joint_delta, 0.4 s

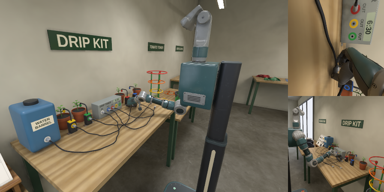R joints 19 16 -20 92 -12 -58 -21, 638 -211 2, 35 -63 -70, 87 50 -1, 7, tips 17 31 106, 18 63 107, 7 43 74, -10 40 66, -22 39 59. Torso joints 742. Base. Camera -80 774 513, 48 -82 -31, -86 -52 2

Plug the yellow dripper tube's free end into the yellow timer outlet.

R502499499496501500499493t500505501i501493501m500500500r500500500l500500500 B500500500
